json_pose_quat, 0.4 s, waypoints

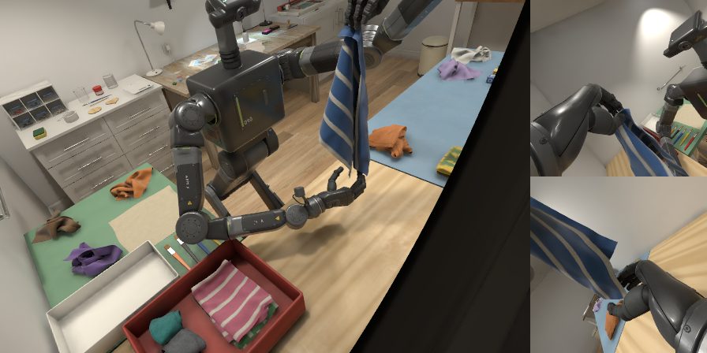R 415 55 975, -31 94 17, 95 31 0, 41, tips 15 20 124, 21 76 125, 4 76 125, -12 76 122, -27 77 109. L 429 49 1413, -35 -59 -73, 37 63 -69, 0, tips 17 -45 122, 21 -59 126, 4 -56 125, -12 -52 122, -27 -54 109. Base. Camera 841 -563 1619, -63 44 -64, 68 72 -17
{"right": {"position": [0.415, 0.055, 0.975], "rotation": [0.620, -0.378, -0.521, -0.448], "gripper": 0.041, "thumb": [0.015, 0.020, 0.124], "index": [0.021, 0.076, 0.125], "middle": [0.004, 0.076, 0.125], "ring": [-0.012, 0.076, 0.122], "little": [-0.027, 0.077, 0.109]}, "left": {"position": [0.429, 0.049, 1.413], "rotation": [0.098, -0.244, -0.897, 0.356], "gripper": 0.000, "thumb": [0.017, -0.045, 0.122], "index": [0.021, -0.059, 0.126], "middle": [0.004, -0.056, 0.125], "ring": [-0.012, -0.052, 0.122], "little": [-0.027, -0.054, 0.109]}, "base": [0.000, 0.000, 0.000]}

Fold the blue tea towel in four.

{"right": {"gripper": 0.034, "thumb": [0.015, 0.025, 0.124], "index": [0.021, 0.073, 0.125], "middle": [0.004, 0.073, 0.125], "ring": [-0.012, 0.072, 0.122], "little": [-0.027, 0.073, 0.109]}, "left": {"thumb": [0.018, -0.059, 0.115], "index": [0.020, -0.046, 0.121], "middle": [0.005, -0.052, 0.122]}}
